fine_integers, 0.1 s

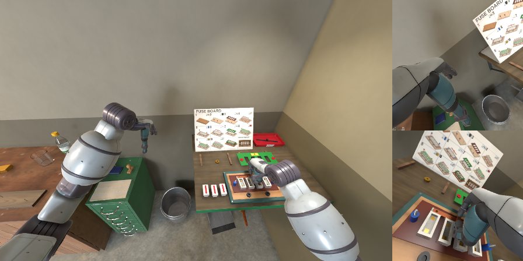R 591 -272 36, 6 1 -100, 100 5 6, 2, tips 24 42 132, 27 74 136, 8 55 79. L 649 298 210, 0 0 -100, -100 0 0, 119, tips 21 13 152, 30 -130 154, 6 -130 154. Base. Camera 140 7 683, 79 6 -61, 8 -100 0
59123,-27164,3601,21346,22504,701,201,2409,4216,13229,2673,7374,13575,840,5541,7890,64923,29837,21012,-22209,22207,-6,11900,2135,1350,15194,2996,-12959,15361,579,-13010,15448,0,0,0

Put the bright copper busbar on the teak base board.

59117,-27137,3607,21341,22494,707,717,2409,3716,13229,2573,7874,13475,842,5504,7907,64923,29847,21034,-22208,22205,-10,11900,2134,1349,15194,2996,-12958,15361,579,-13009,15449,1,-4,-1
